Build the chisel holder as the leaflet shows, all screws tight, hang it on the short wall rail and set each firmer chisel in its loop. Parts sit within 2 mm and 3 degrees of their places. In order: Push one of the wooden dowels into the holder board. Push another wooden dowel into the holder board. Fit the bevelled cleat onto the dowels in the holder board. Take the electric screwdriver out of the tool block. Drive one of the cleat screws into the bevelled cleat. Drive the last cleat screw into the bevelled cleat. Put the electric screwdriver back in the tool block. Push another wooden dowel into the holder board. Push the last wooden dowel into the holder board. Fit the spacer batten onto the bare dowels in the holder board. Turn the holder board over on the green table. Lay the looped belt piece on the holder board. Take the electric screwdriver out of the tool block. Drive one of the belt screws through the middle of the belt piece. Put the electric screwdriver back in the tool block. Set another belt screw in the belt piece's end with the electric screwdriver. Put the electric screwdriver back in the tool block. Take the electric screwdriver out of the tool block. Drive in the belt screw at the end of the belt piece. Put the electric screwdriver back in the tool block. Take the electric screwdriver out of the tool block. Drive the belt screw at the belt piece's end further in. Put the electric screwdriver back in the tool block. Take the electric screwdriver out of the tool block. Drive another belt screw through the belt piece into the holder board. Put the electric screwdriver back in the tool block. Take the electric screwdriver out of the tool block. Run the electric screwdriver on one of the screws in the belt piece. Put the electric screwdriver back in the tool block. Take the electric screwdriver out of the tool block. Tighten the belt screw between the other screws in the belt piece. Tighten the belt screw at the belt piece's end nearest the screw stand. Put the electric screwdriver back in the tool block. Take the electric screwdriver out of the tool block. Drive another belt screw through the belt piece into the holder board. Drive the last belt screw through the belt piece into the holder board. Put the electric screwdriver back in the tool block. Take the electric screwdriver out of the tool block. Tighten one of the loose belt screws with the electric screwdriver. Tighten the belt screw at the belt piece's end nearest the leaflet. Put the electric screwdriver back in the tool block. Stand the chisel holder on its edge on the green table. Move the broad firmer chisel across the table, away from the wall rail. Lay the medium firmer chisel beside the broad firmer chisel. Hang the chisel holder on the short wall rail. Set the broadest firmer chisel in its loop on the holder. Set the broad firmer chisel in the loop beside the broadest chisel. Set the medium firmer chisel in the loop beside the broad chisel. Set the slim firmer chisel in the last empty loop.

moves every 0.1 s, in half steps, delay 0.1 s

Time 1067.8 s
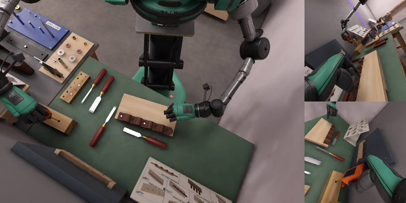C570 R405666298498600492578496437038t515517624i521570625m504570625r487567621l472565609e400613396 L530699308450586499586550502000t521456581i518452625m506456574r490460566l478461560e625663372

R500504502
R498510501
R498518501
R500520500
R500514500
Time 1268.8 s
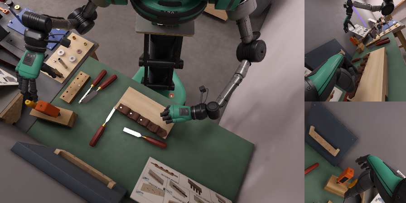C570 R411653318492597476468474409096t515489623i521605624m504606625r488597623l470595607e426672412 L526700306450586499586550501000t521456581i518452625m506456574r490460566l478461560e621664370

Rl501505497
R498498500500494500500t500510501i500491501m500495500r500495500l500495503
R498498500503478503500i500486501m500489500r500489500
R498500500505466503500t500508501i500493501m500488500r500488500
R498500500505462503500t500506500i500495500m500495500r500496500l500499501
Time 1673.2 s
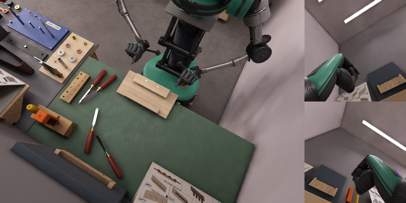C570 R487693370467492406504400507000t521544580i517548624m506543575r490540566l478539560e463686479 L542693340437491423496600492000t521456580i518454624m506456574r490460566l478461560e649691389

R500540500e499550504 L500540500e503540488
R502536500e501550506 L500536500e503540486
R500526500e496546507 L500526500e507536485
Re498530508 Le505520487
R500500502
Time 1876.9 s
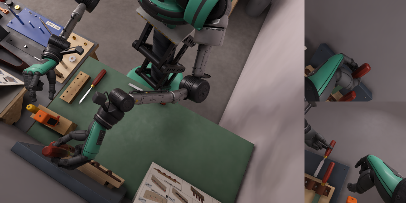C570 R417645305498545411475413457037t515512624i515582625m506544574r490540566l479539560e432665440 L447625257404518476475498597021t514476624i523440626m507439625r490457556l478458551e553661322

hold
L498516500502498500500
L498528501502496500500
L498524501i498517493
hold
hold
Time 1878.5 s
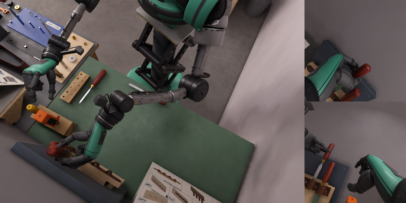C570 R417645305498545411475413457037t515512624i515582625m506544574r490540566l478539560e432665440 L447631258405518475474497596015t516472624i525443625m507441625r490457556l478458551e553664325

hold
hold
Lt503474491i497515494m499513494
Lt503473491
hold
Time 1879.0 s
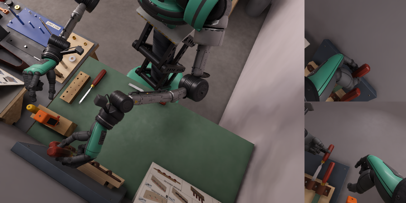C570 R417645305498545411475413457037t515512624i515582625m506544574r490540566l478539560e432665440 L447632258405518475474497596015t514472624i523443626m507441625r490457556l478458551e553665325

hold
L502516500502496500500t504472491m499513494
L504536501i498516494e506512512
L502550500502496500500e511516515
L500550498m499514493
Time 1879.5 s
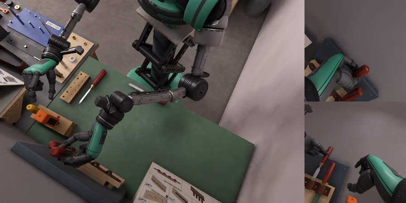C570 R417645305498545411475413457037t515512624i515582625m506544574r490540566l478539560e432665440 L447636258405518473472496596015t513472624i523443626m507442626r490457556l478458551e553666327

L500554500t505470490i496516494m499515493
L500556500
L500556502t505469489i496516494
L500552502
L502536500t505469489i497517493m497515493
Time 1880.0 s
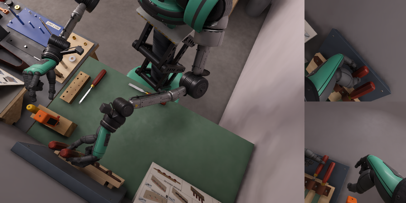C570 R417645305498545411475413457037t515512624i515582625m506544574r490540566l479539560e432665440 L447650258406518472471495596014t512473625i523444626m508442626r490457556l478458551e555671331

L502518500e506504501
L500512500
L498516500
hold
Lt503488495i499507497m499505498
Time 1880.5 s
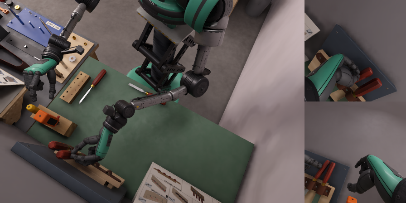C570 R417645305498545411476413457037t515512624i515582625m506544574r490540566l478539560e432665440 L448655258405517472471496596000t514456621i521454623m506452622r490457556l478458551e557672333

Lt503490496i499506498
Lt501513506i503493503m501495504r500503510l501503509
Lt501509506i502493503m501496504
Lt501508505
Lt500506504m501497502
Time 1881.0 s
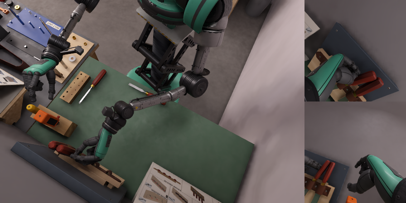C570 R417645305498545411475413457037t515512624i515582625m506544574r490540566l479539560e432665440 L447656258406518472471496596000t515451620i523453624m505452623r490460564l479461558e556673333

Lt501504502i500501500m500501500l500499500
Lt501495497i498506497m500505497r500500497l500500498
Lt502486492i496511495m499510494l501500497
L522492503t502491495i497506497m500506496r500500498l501500498
L560476508t500508501i501493501m500492500r500500501l500500501
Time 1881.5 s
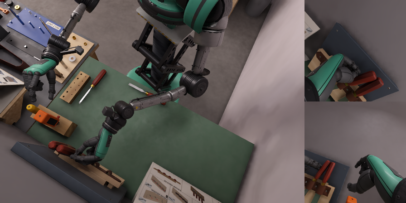C570 R417645305498545411475413457037t515512624i515582625m506544574r490540566l479539560e432665440 L447656258406518472471496596000t516449621i523452624m506452624r490460564l479461558e556673333

L570472510t499527504i502479502m500480502r500500502
L541484508t500533504i501474501m501474502r500500502
Lt499532505i500481501m500478503r500500502l500500501
L496500499i499489499m499488500
hold
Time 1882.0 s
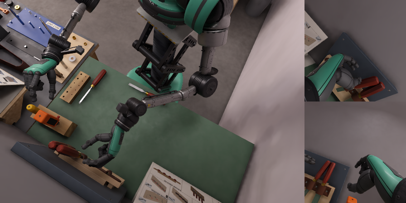C570 R417645305498545411476413457037t515512624i515582625m506544574r490540566l479539560e432665440 L458652259406518472471496596036t516478624i525427626m507428625r490460565l479461559e566673333

hold
hold
hold
hold
L489504504494504490500t500499500i500501500m500501500e505486487
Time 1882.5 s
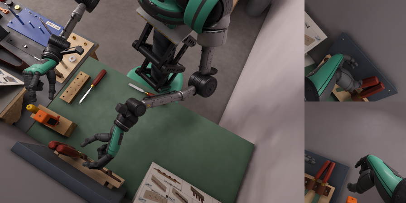C570 R417645305498545411476413457037t515512624i515582625m506544574r490540566l479539560e432665440 L457652259406518472471496596046t515483624i524423625m506422625r490460566l479461559e566673333

L477506509488510479500e503478476
L473506510486510472500e498476473
L471510512486510470500
L470508507487510475500
L468508505490508479500
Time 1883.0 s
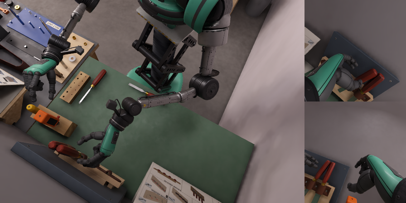C570 R417645305498545411475413457037t515512624i515582625m506544574r490540566l479539560e432665440 L452655261408532476478509597044t515483624i524423625m506423625r490460566l479461559e565668328

L469510501494504488500
L468512495
L469514493
L471512493
L482508496
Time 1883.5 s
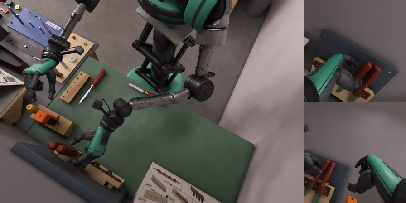C570 R417645305498545411475413457037t515512624i515582625m506544574r490540566l479539560e432665440 L444658261411539478483515597044t515483624i524423625m506423625r490460566l479461559e558666326

hold
L500498500
hold
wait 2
Lt500495500i500505500m500504500
hold
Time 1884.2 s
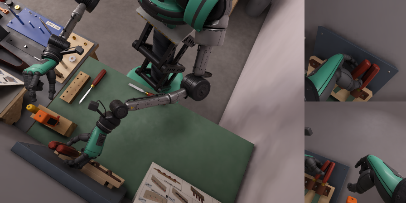C570 R417645305498545411475413457037t515512624i515582625m506544574r490540566l479539560e432665440 L441659260411539478483515597044t515482624i524424625m506423625r490460566l479461559e556667327

Lt500495500i500504500m500504500
Lt500496500i500504500m500504500
Lt499496500i500504500m500504500
Lt499496500i500504500m500504500
Lt500496500i500504500m500504500
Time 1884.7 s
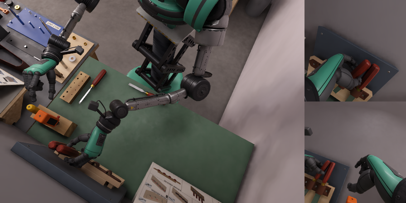C570 R417645305498545411475413457037t515512624i515582625m506544574r490540566l479539560e432665440 L441659260411539478483515597029t515475625i524431625m506431625r490460566l479461559e556667327

Lt500495500i500504500m500504500
Lt500495500i500504500m500504500
Lt500495500i499505500m500505500
Lt500493499i499506500
Lt500493499i499507500m500505500
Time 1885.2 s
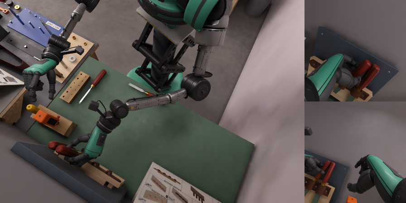C570 R417645305498545411476413457037t515512624i515582625m506544574r490540566l478539560e432665440 L442659260411539478483515597021t515472625i524435626m506435626r490460566l478461559e556667327

Lt500492499i500508499m500506500
Lt500497499i500509499
Lm500507499
L498500501i499504499m500507499
L497498503500502500500t500496499m500507499
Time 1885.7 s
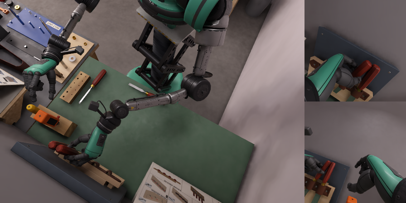C570 R417645305498545411476413457037t515512624i515582625m506544574r490540566l478539560e432665440 L442659260411539478482515597019t515473625i525440627m506438626r490460566l478461559e556666327

L501498502501500504500t500496499i499503498m500507499
L506498499506494512500t500493499i499508498m500503499
L511502498509490516500t501488497i498510497m500505497r500500498l501500499
L513504497510490519500t501483496i498511497m500507497r500500497l501500497
L512504494510490519500t501482495i498511496m499508496r500500497e498514516
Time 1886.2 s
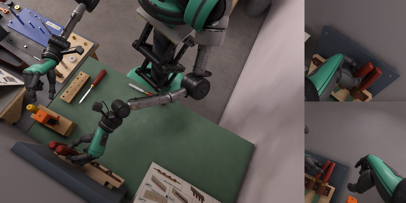C570 R417645305498545411476413457037t515512624i515582625m506544574r490540566l478539560e432665440 L444658260409533475477510597018t515473625i524442626m507440625r490460565l479461559e556668328

L512504493510490519500m499506498r500500497l501499497
L504506491509492514500t501491498i499505498m500502499r500500497
Lt501498500i500500501m500499501r500500497l501499498
Lt501500500i499501500r500500497l500500498
L493508496500498498500t501498500i499504499m500501500r499500497l500500498
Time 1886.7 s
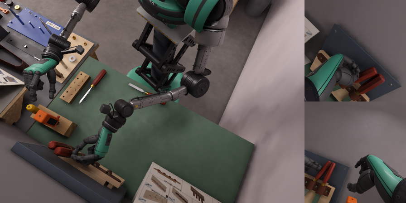C570 R417645305498545411476413457037t515512624i515582625m506544574r490540566l478539560e432665440 L447657259407524472471500596000t516458621i524448625m506446623r491460561l479460555e557671332

Lt500496499i499505498m500503499r499499498l500500498
Li499505498r500499498l500499498
Li498505498
Lt500499500i498506498r500499499l500499499
Lr499499499l500499499
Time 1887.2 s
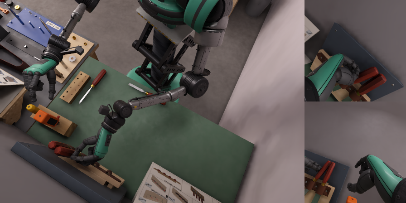C570 R417645305498545411475413457037t515512624i515582625m506544574r490540566l478539560e432665440 L446659258407524471470500596000t516454620i524448625m506448623r491459557l478459552e556672332

Lm500502500r499499499
Lt499507504i500502500m501500502r500501509l502502508
Lt499507504m501501502
Lt499506504i499502500m501502502
Lt499502502l500500502
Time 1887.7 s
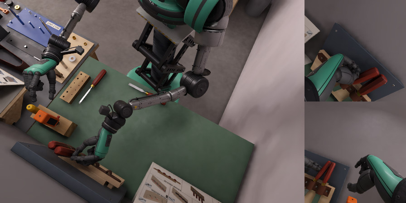C570 R417645305498545411476413457037t515512624i515582625m506544574r490540566l478539560e432665440 L447659258407525471470500595000t516457623i525447626m506447625r490460565l479461559e556672332

Lt499502501m500501499
Lt500497499i498505498m500504498r500500499l500500499
Lt500492497i498508497m499507497r500500497l501500497
Lt501490496i497509497m499508497
Lr500500497l501499497
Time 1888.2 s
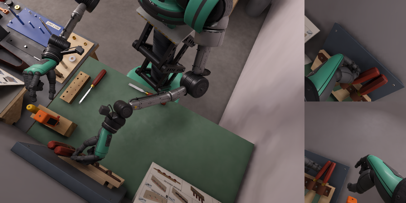C570 R417645305498545411476413457037t515512624i515582625m506544574r490540566l478539560e432665440 L446659258407525471470500596000t516453622i525448626m506452624r490460564l479461558e556672332

Lt500497499m500502499r500500497l501499498
Lt500502501i498503499r500500497l500500498
Lt500503501i499501499m501498501r500500497l500500498
Lr499499498
Lt500502500i498502499m501498501l500499499
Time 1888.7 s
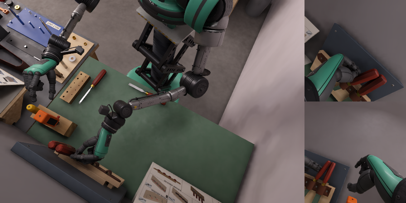C570 R417645305498545411476413457037t515512624i515582625m506544574r490540566l478539560e432665440 L446658258407524471470500595000t516450621i525452625m505454623r491460560l478460554e556671332

Lt500502501
Ll501500500
Lr500499501l501500501
Lt500501500
hold
hold
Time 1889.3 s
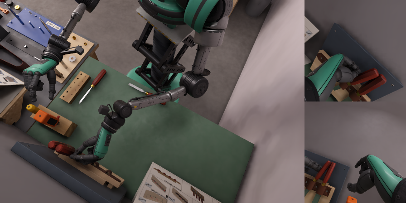C570 R417645305498545411476413457037t515512624i515582625m506544574r490540566l478539560e432665440 L446658258407524471470500596000t516451622i525451625m505452623r490458560l478459554e556671332

hold
hold
hold
hold
hold
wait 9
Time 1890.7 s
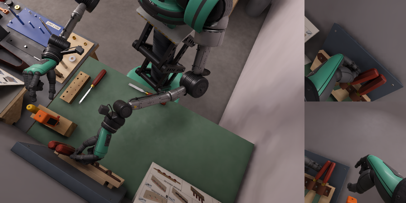C570 R417645305498545411476413457037t515512624i515582625m506544574r490540566l478539560e432665440 L446658258407524471470500596000t516452622i525451625m506452624r490458560l478459555e556671332

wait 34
Li498503499
hold
Li498503499
hold
L501500502500498500500t500501500i498503499m501500500
L512500511502492499500t499509502i499495501m501492502r500501502l501501501
L521502517503482495500t499523503i500482502m501484502r500501504l501501503
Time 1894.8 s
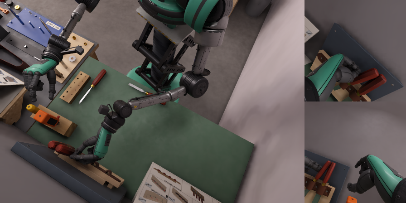C570 R417645305498545411476413457037t515512624i515582625m506544574r490540566l478539560e432665440 L446658258408525471470500595000t516452622i525450625m506452624r490458560l478459555e556672332

L515506516504474493500t499529502i501472501m501473502r500501505l500501504
L501510515506468491500t499525501i499482500m500479501r500501504l500501504
L495512513507464489500i499489498m499487499r500500502l500500502e444504520
L491514512505466489500t500505500m499495500r500500501e443496514
L488514506504474491500m500498500e454490506
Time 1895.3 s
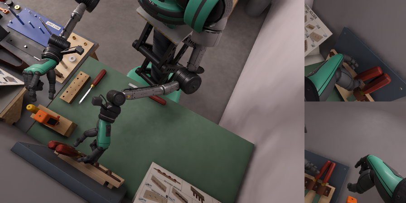C570 R417645305498545411475413457037t515512624i515582625m506544574r490540566l479539560e432665440 L449661262418532452449499586043t515483625i524425626m507425625r490460566l478461559e548675338

L486510499503482495500e464486496
L486510491e476484488
L483510486e485484486
L481508483e484486488
L485508486e485490494
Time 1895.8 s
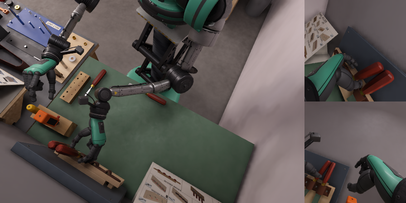C570 R417645305498545411475413457037t515512624i515582625m506544574r490540566l479539560e432665440 L446664260427537442438500578046t515484625i524423625m506423625r490460566l478461559e540671337

L489506493e490494498
L496500499500500500500
hold
hold
hold
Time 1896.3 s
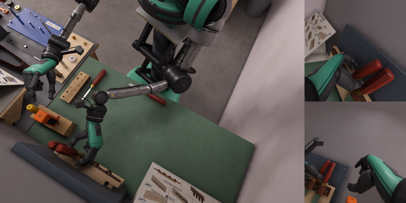C570 R417645305498545411475413457037t515512624i515582625m506544574r490540566l479539560e432665440 L443666259427537442438500578046t515484625i524423625m506423625r490460566l478461559e538670336

L502498499
L505498497
L505500495
L505500495
L507500496
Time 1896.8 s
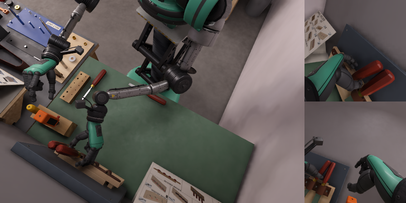C570 R417645305498545411475413457037t515512624i515582625m506544574r490540566l478539560e432665440 L444666258427537442438500578046t515484625i524423625m506423625r490460566l478461559e539670336

L507498497
L507498497
L505498497
L505500497
L505500497
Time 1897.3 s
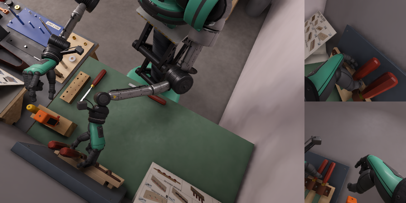C570 R417645305498545411475413457037t515512624i515582625m506544574r490540566l478539560e432665440 L445665257427537442438500578046t515484625i524423625m506423625r490460566l478460560e540670336

L507500496
hold
L504500499
hold
hold
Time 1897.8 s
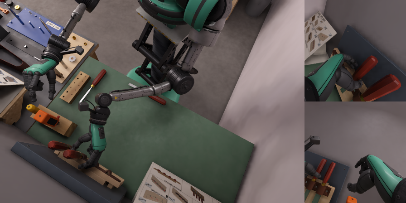C570 R417645305498545411475413457037t515512624i515582625m506544574r490540566l478539560e432665440 L447666256427537442438500578046t515484625i524423625m506423625r490460566l478461560e541670336

hold
hold
hold
L501496504
L507492514
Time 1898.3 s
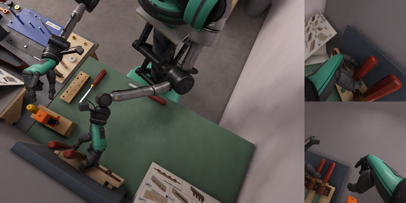C570 R417645305498545411475413457037t515512624i515582625m506544574r490540566l478538560e432665440 L447666256427537442438500578046t515484625i524423625m506423625r490460566l478461560e541670336

L530482531
L548474540
L538480529
hold
hold
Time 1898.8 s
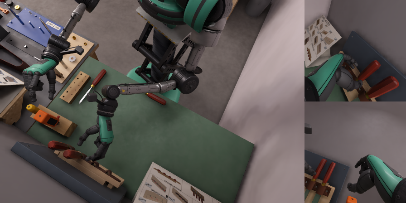C570 R417645305498545411476413457037t515512624i515582625m506544574r490540566l478539560e432665440 L454661263427537442438500578046t515484625i524423625m506423625r490460566l478460560e547674338

L498500500
hold
hold
hold
L510500509488510499500t500499500i500501500m500501500e537504492
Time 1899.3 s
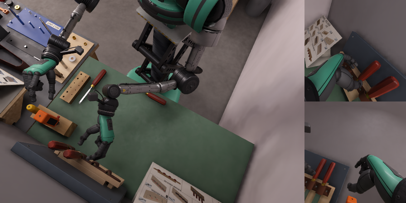C570 R417645305498545411475413457037t515512624i515582625m506544574r490540566l479539560e432665440 L454662263427537442438500578046t515484625i524423625m506423625r490460566l478460560e547674338

L519500517478522497500
L526502522474528498500
L525500524472528498500
L525500524472528498500
L524500522472528498500
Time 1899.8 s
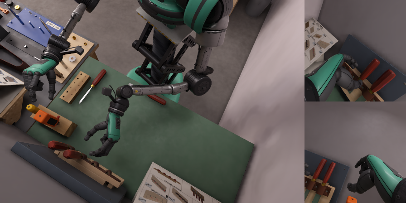C570 R417645305498545411476413457037t515512624i515582625m506544574r490540566l479539560e432665440 L458661267419529450452515586045t515483625i524424625m506424625r490460566l478460560e563675336

L522500519473528500500
L522502519473530500500
L524502522474528498500e566478497
L524500522472528498500e557482503
L522500521472528498500e542500524
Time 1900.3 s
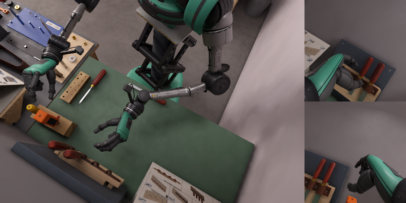C570 R417645305498545411475413457037t515512624i515582625m506544574r490540566l479539560e432665440 L464661274408520466475538589045t515483625i524424625m506424625r490460566l478460559e582672336

L520500521474528498500e526522547
L517500516480522499500e509528549
L512502509488514499500e499526541
L509500506490510500500e495520532
L505500505492508498500e485524538
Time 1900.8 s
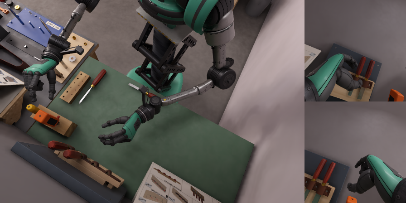C570 R417645305498545411475413457037t515512624i515582625m506544574r490540566l479539560e432665440 L468661279403517482494556583045t515483625i524424625m506424625r490460566l478460559e588675345

L501500504495508497500e443552577
L506498508490510500500e404566615
L517500516481518502500e416548598
L524500522475524500500e461518544
L524498520471528500500e495502505
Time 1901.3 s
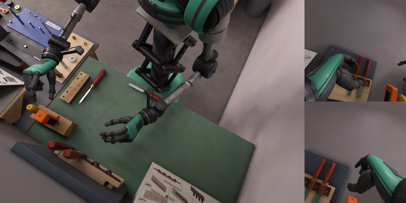C570 R417645305498545411475413457037t515512624i515582625m506544574r490540566l479539560e432665440 L470662281402516491503564577045t515483625i524424625m506424625r490460566l478460560e574686364

L525498518471528500500
L524498520474528498500
L521498523474530498500
L519496523472530498500
L520498519472528498500
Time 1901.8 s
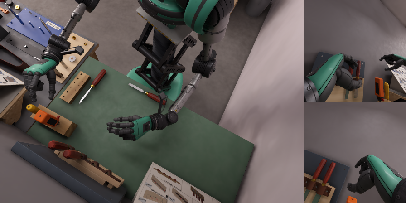C570 R417645305498545411476413457037t515512624i515582625m506544574r490540566l479539560e432665440 L477662287402518511521580556045t515483625i524424625m506424625r490460566l478460560e574686362

L520500519474528498500
L520500519474530498500
L520502521474530496500
L520504521472528496500
L517506522472528498500
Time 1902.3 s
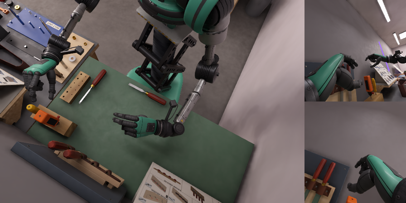C570 R417645305498545411475413457037t515512624i515582625m506544574r490540566l479539560e432665440 L482662293408525530533590528045t515483625i524424625m506424625r490460566l478460559e576682353

L517506522474528498500
L518510521474528498500e495486468
L520512521474528496500e495486468
L519514523472530496500
L518514521474526496500
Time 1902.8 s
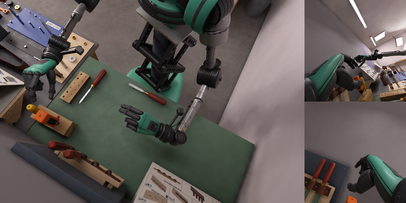C570 R417645305498545411475413457037t515512624i515582625m506544574r490540566l479539560e432665440 L487665300418536544538592496045t515483625i524424625m506424625r490460566l478460559e577679345

L511510513486516499500
hold
hold
L500500502498502500500
L506506510488512499500
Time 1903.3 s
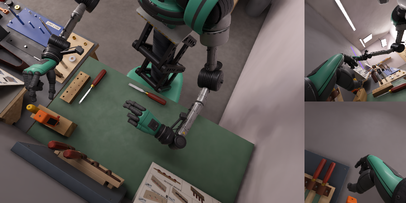C570 R417645305498545411475413457037t515512624i515582625m506544574r490540566l479539560e432665440 L490667303424542550538590480045t515483625i524424625m506424625r490460566l478460560e577677341

L514514518478522499500
L520522521474526498500
L519524523474528496500
L519526523472528496500
L517524522472528498500
